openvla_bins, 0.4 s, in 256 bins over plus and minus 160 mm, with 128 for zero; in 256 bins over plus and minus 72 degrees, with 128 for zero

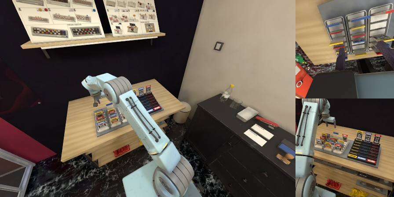R -380 28 782, -7 64 76, 89 -31 34, 72. Base. Camera 739, 0 -76 -65

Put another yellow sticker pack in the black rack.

85 176 129 128 128 128 253 128 128 128
